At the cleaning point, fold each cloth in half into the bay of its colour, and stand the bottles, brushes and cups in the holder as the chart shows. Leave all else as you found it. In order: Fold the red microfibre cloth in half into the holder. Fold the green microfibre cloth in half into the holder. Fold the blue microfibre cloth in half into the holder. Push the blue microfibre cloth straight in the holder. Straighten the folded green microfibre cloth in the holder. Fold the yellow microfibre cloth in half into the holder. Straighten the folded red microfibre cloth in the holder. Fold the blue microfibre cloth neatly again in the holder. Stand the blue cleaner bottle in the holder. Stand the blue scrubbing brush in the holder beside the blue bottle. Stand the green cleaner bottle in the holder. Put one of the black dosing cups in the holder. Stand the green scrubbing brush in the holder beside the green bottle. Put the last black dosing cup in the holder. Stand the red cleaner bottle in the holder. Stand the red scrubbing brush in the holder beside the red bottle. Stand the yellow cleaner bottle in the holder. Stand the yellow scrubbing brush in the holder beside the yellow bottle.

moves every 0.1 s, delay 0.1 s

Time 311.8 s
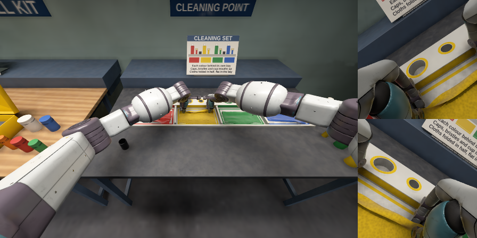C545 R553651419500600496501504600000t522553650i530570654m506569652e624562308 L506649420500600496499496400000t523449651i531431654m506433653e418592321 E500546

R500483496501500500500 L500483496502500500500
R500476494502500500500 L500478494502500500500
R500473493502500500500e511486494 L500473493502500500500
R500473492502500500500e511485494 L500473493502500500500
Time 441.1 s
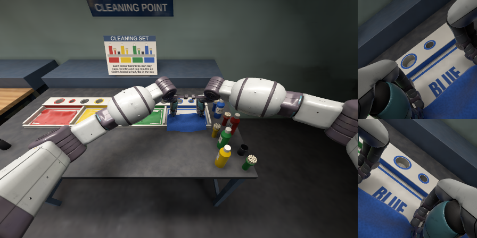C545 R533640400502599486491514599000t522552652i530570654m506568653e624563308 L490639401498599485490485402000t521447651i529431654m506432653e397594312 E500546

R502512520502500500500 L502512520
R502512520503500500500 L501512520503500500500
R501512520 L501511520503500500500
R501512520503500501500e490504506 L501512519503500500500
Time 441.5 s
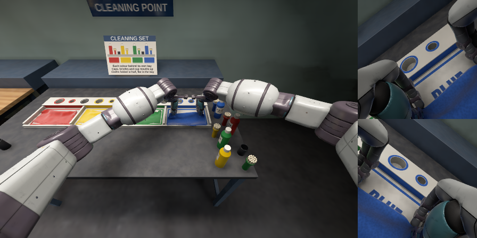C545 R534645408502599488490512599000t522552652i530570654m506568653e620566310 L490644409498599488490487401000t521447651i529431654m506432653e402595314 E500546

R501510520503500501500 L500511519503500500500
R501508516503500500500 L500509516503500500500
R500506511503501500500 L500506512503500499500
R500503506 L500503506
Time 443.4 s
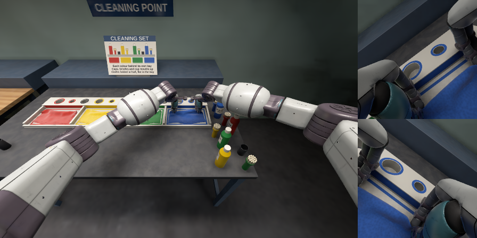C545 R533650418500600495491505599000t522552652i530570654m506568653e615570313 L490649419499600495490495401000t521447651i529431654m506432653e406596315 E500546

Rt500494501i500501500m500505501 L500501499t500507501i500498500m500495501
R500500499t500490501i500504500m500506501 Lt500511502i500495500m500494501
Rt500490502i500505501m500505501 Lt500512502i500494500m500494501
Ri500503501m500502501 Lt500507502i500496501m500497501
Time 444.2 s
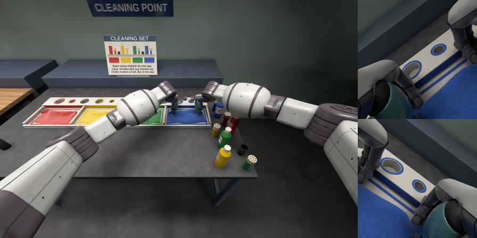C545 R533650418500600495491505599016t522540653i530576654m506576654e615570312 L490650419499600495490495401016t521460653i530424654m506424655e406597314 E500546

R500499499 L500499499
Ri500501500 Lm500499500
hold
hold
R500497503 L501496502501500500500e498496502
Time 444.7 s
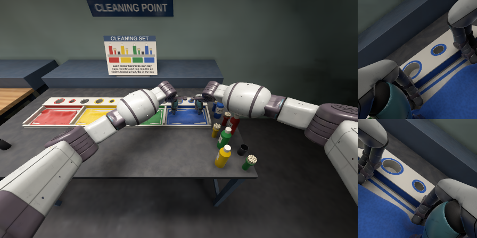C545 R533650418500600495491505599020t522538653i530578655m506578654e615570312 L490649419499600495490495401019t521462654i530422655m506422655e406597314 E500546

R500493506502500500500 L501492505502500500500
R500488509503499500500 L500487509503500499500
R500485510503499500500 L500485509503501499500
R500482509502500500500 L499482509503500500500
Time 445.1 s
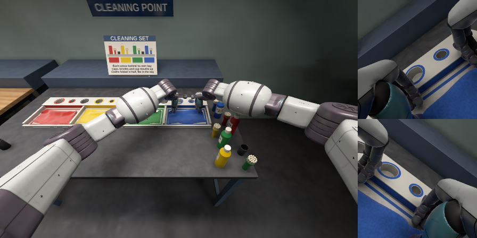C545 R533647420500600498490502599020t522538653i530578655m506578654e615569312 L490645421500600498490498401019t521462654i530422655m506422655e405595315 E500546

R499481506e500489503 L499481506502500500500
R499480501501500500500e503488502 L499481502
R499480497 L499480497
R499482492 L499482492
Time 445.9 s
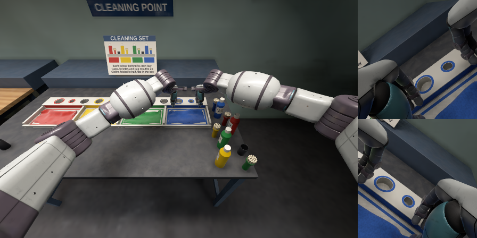C545 R532632417500600500490500600020t522538653i530578655m506578654e619562312 L489631418500600500490501401019t521462654i530422655m506422655e401591316 E500546

R498487482 L499487482
R498488482 L498487481
R499488482 L498487482
R499487482e509491495 L498487482
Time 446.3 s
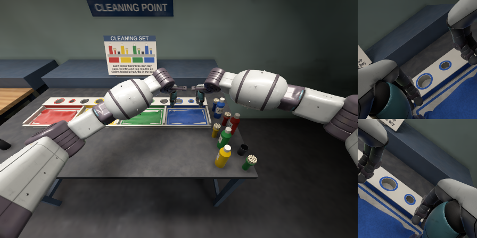C545 R532627410500600500490500599020t522538653i530578655m506578654e623561309 L489626411500600501490501401019t521462654i530422655m506422655e396590314 E500546

R498487482 L498488483
R498489486 L498490485
R499493489 L499493489
R499496494 L500497495
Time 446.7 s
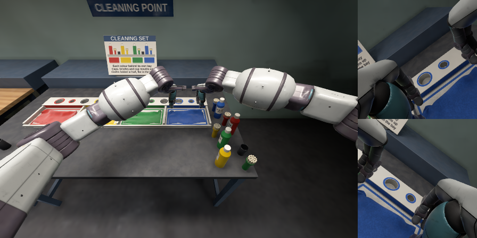C545 R531622404500600500490500600020t522538653i530578655m506578654e626558307 L488621405500600501490501401019t521462654i530422655m506422655e393589313 E500546

L500499499
hold
L500500500
hold
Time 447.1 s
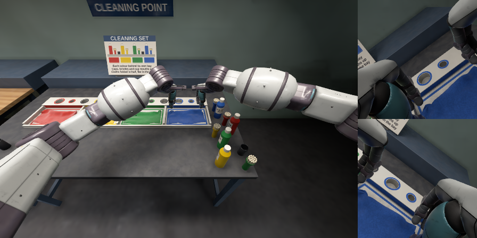C545 R531622403500600500490500600020t522538653i530578655m506578654e627558307 L488621404500600500490500401019t521462654i530422655m506422655e392589312 E500546

R501497501500498500500t500498500i500502500m500502500 L498499500
R504493501500495500500 L494499500500499500500
R507486502500491500500t500496500i500503500m500504500 L488498500
R510479503500486500500i500503500 L483497499500498500500
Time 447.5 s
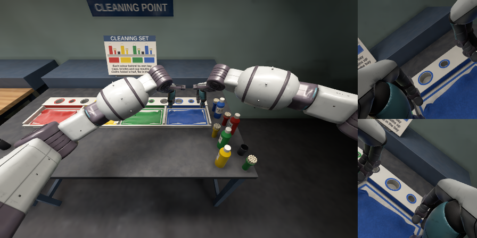C545 R532620403500600500486500599023t521536653i530580655m506580654e627557306 L486620404500600500490500400019t521462654i530422655m506422655e391589312 E500546

R512475504500483500500t500497500i500503500m500503500 L479495500500497500500e486494495
R513476504500483500500t500497500i500503500m500503500 L478496500500497500500
R514481503500483500500t500497500i500503500m500503500e511487492 L479497500500498500500
R515485504500482501500t500496500i500504500m500504500e510489492 L480499500499498500500
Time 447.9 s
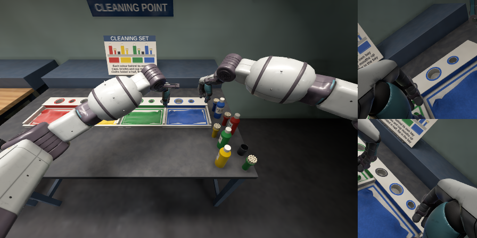C545 R536611404501600500464500593030t521533653i530583655m505584654e632552303 L478619404500600500494500400019t521462654i530422655m506422655e386587310 E500546

R516490504499482501500 L480500502
R517495503499483501500t500496500i500504500m500504500 L481502502500499500500
R516499503500483500500i500502500m500502500 L482503501500499500500
R516500503500482500500t500496500i500504500m500504500 L482502501
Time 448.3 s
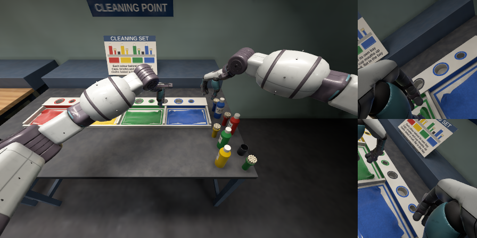C545 R543607406500600500442500582038t521529653i530588655m505588654e635550300 L470619404500600500496500400019t521462654i530422655m506422655e381587307 E500546

R517500503499482500500i500502500m500502500 L482502502500499500500
R518501503499483501500t500495500i500504500m500504500 L481504502
R517501503500483501500t500497500i500502500m500502500 L482504502500499500500
R517501503500482500500t500495500i500504500m500504500 L482503501
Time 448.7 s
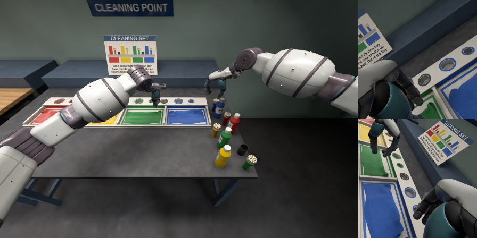C545 R550607407500600500424500565046t521525653i530591655m505591654e636551299 L463620405500600500497500400019t521462654i530422655m506422655e377586304 E500546

R517501503499482500500t500498500i500502500m500502500e496502504 L481503501500499500500
R516501503499483500500t500496500i500504500m500505500 L481503501500499500500e489496493
R516500504500483500500t501498500i500502500m500502500 L482504502e490495494
R516500503500482499500t501495500i500505500m500505500 L482502502500499500500
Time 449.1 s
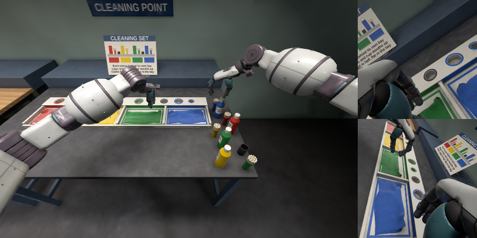C545 R556607408499600500411499545054t521521653i530595655m505595654e635553300 L456621405500600500498500400019t521462654i530422655m506422655e373586301 E500546

R517502503499482499500t500498500i500502500m500502500 L482504501
R517501503499483500500t500495500i500505500m500505500 L482503501500499500500
R515500503500485500500t500498500i500502500m500501500 L483502502
R512500502500488499500t500495500i500505500m500504500 L487502501500499500500
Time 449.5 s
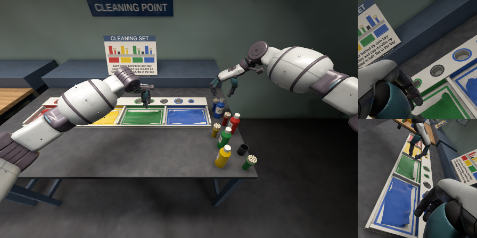C545 R563608409499600500402499522062t521517653i530599655m505600654e632555303 L448623406500600500499500400019t521462654i530422655m506422655e369585298 E500546

R508500501499492499500m500503500 L492501500
hold
hold
hold
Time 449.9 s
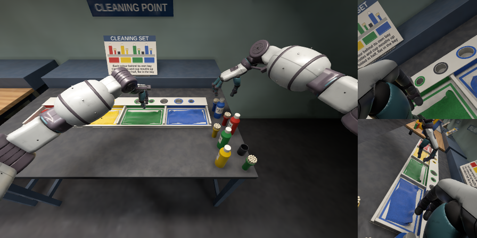C545 R566608409500600500401500512069t521513653i530603655m505603654e629555305 L446623406500600500500500400019t521462654i530422655m506422655e367585296 E500546

L500500500
R500502501
R501504502
R501506502501500500500
R502506501
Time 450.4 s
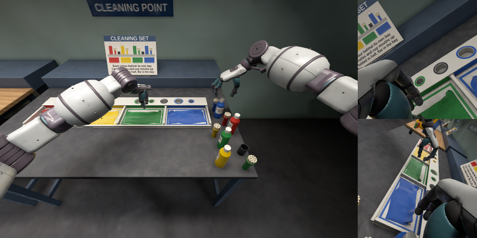C545 R566609410500600500401500512069t521513653i530603655m505603654e629555306 L446623406500600500500500400019t521462654i530422655m506422655e367585296 E500546

R502507501
R501507501
R500507501
R500506500
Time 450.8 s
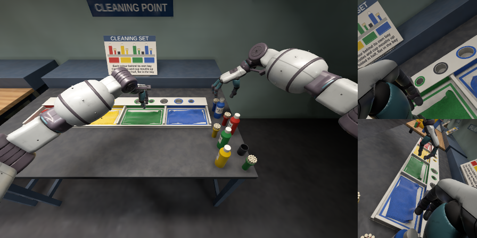C545 R566611410500600500401500512069t521513653i530603655m505603654e628557306 L446623406500600500500500400019t521462654i530422655m506422655e367585296 E500546

R500506500
R501506500
R501506501
R500506501
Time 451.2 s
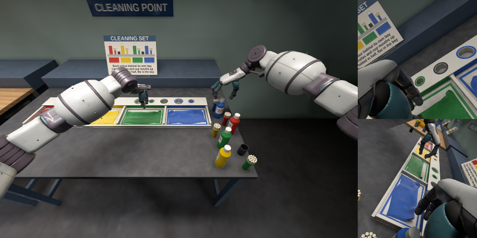C545 R567614410500600500401500513069t521513653i530603655m505603654e628558306 L446623406500600500500500400019t521462654i530422655m506422655e367585296 E500546

R500506500
R500506500500500499500e500498500
R500506500
R500506500
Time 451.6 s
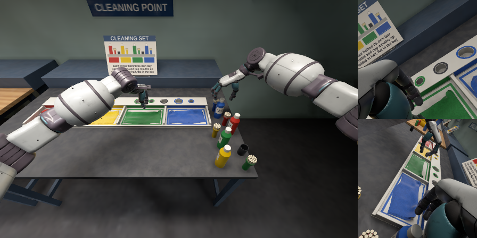C545 R567616411501600500401501513069t521513653i530603655m505603654e628558306 L446623406500600500500500400019t521462654i530422655m506422655e367585296 E500546

R500507500
R500506500
R500506500
R500506500
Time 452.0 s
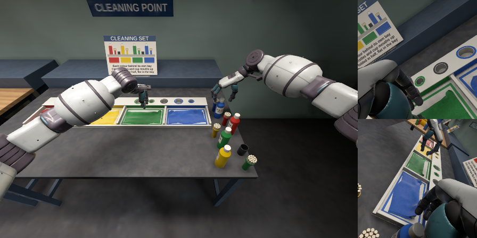C545 R567619411501600500401501512069t521513653i530603655m505603654e628559306 L446623406500600500500500400019t521462654i530422655m506422655e367585296 E500546

R500506500
R500506500
R500507500
R500506501
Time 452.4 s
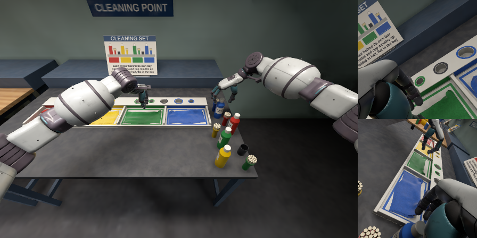C545 R567621411501600500401501513069t521513653i530603655m505603654e627560306 L446623406500600500500500400019t521462654i530422655m506422655e367585296 E500546

R500506501
R500506500
R500506500
R500506500
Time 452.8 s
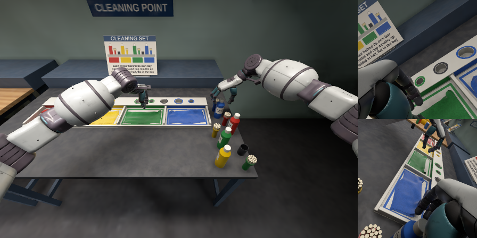C545 R567624411501600500401501513069t521513653i530603655m505603654e627561306 L446623406500600500500500400019t521462654i530422655m506422655e367585296 E500546

R500506500
R500507500
R500506500
R500506500
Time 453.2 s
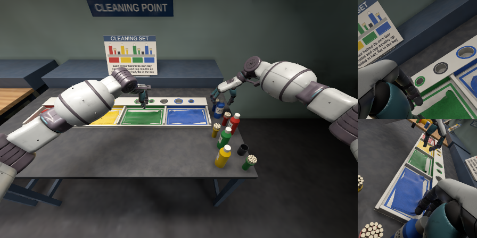C545 R567626411501600500401501513069t521513653i530603655m505603654e626563306 L446623406500600500500500400019t521462654i530422655m506422655e367585296 E500546

R500506500
R500506500
R500506500
R500506500
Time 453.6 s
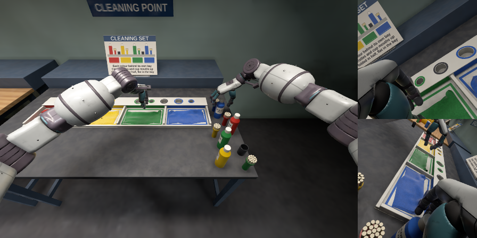C545 R567629411501600500401501513069t521513653i530603655m505603654e626564306 L446623406500600500500500400019t521462654i530422655m506422655e367585296 E500546

R500506500e500500500
R500506500e500499500
R500504500
R500502500
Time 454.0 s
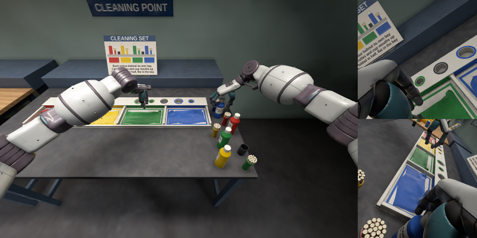C545 R567631411501600500401501512069t521513653i530603655m505603654e626564306 L446623406500600500500500400019t521462654i530422655m506422655e367585296 E500546

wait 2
Rt500502500m500499500
Rt500506500i500496500m500496500
Rt500509500i500493500m500492500
Rt500511500i500490500m500490500
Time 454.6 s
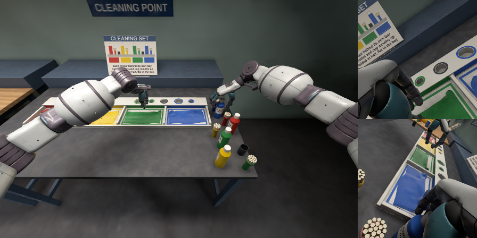C545 R567632411501600500401501513064t521516653i530601655m505601654e626564306 L446623406500600500500500400019t521462654i530422655m506422655e367585296 E500546

Rt500511500i500489500m500489500
Rt500509500i500488500m500489500
Rt500508500i500494500m500495500
Rt500501499i500498499m501500499
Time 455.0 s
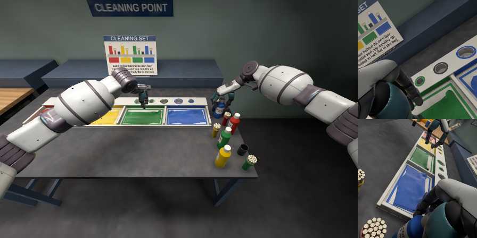C545 R567631411501600500401501513044t521526653i530590655m505589655e626564306 L446623406500600500500500400019t521462654i530422655m506422655e367585296 E500546

Rt501508498i500495498m501499498
Rt501514496i500490497m501496498
Rt501516497i499489498m500495499
Rt501516497i499488498m500494499
hold
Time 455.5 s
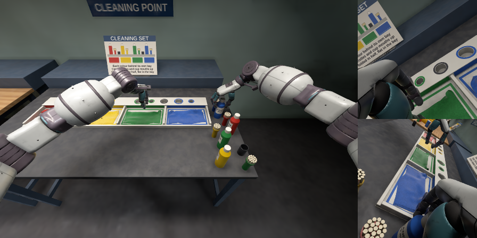C545 R567632411501600500401501513042t521527652i530590654m506590654e626564306 L446623406500600500500500400019t521462654i530422655m506422655e367585296 E500546

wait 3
R500493500
R500485499
R498475499500500501500
R495469498
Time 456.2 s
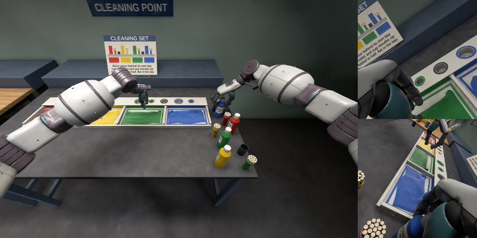C545 R567629411501600500401501513042t521527653i530589654m506589654e626564305 L446623406500600500500500400019t521462654i530422655m506422655e367585296 E500546

R489468499499501501500
R484472500499504500500e502486502
R478477500500506500500e502486502
R474480501500508500500
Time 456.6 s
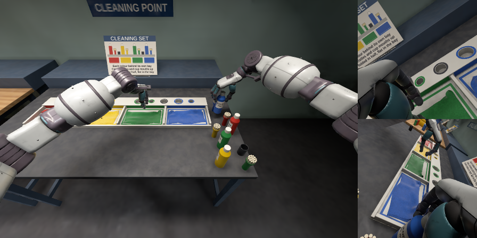C545 R564619410500600500401500514042t521527653i530589654m506589654e627559306 L446623406500600500500500400019t521462654i530422655m506422655e367585296 E500546

R470482502500508500500
R468487504500509500500
R467491508500510500500
R468494511500511501500
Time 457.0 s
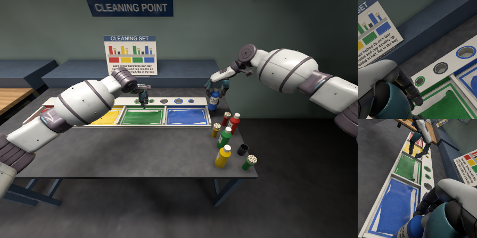C545 R552611411500600499403500526042t521527653i530589654m506589654e626556308 L446623406500600500500500400019t521462654i530422655m506422655e367585296 E500546

R468496512501512501500e489494510
R468499513501512500500
R468498514501512500500
R467500514501512500500
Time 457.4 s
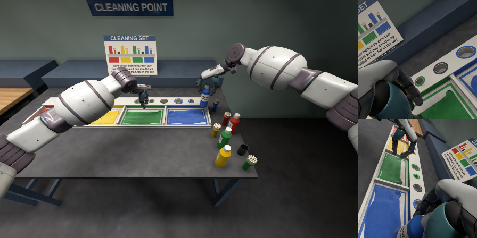C545 R539609416500600499409500541042t521527653i530589654m506589654e621554312 L446623406500600500500500400019t521462654i530422655m506422655e367585296 E500546

R467499515501512500500
R467499515501512500500e480493514
R468499515501512500500e480493513
R467500514501512500500e479493513
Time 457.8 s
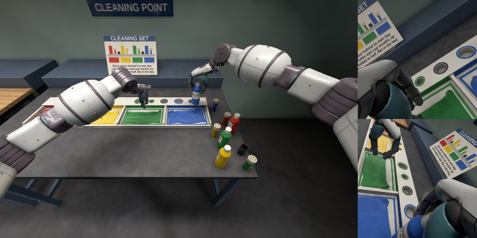C545 R526609422500600499417500556042t521527653i530589654m506589654e613552318 L446623406500600500500500400019t521462654i530422655m506422655e367585296 E500546

R468500514501512500500e477495513
R469500515501512500500e475494514
R470502517501512500500e473496513
R471506519501511500500e471498513
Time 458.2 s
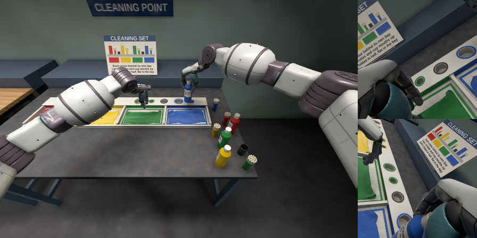C545 R513609428500600499427500569042t521527653i530589654m506589654e604550323 L446623406500600500500500400019t521462654i530422655m506422655e367585296 E500546

R473508521501511500500e469499513
R476510521500511500500
R481508519501509500500
R487506514501506500500
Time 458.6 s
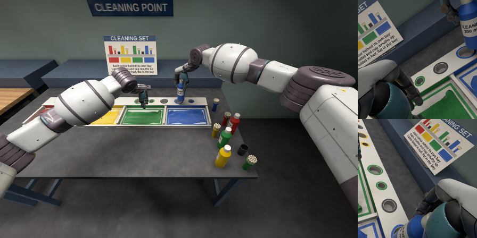C545 R502612436500600499439501579042t521527653i530589654m506589654e591550329 L446623406500600500500500400019t521462654i530422655m506422655e367585296 E500546

R494504508
hold
R501499500501501499500
hold
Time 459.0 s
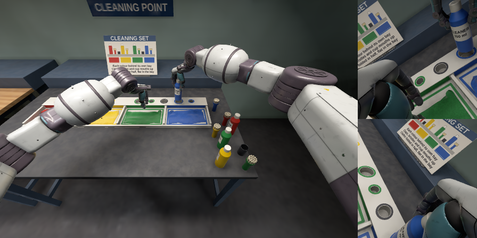C545 R498614440499600499443500582042t521527653i530589654m506589654e585551330 L446623406500600500500500400019t521462654i530422655m506422655e367585296 E500546

hold
hold
R500501501
R501503502
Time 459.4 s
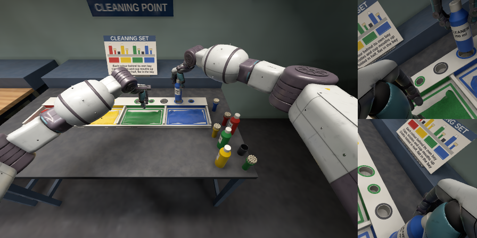C545 R498614440500600500444500583042t521527653i530589654m506589654e585550330 L446623406500600500500500400019t521462654i530422655m506422655e367585296 E500546

R501506504 L500500500
R501507505
R500508505
R500508505
